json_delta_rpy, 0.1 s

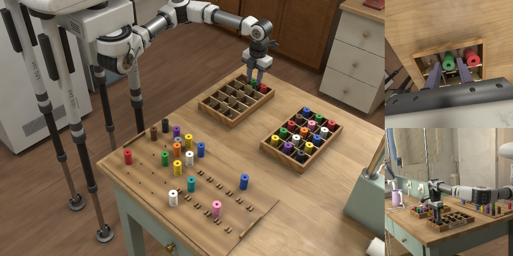R 556 423 961, -1 0 -100, 100 1 -1, 35. Base. Camera 1236 -663 1874, -50 53 -69, 73 69 1

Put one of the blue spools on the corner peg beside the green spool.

{"arm": {"position": {"x": 2.3, "y": -8.9, "z": 14.3}, "grip": 0.35}}
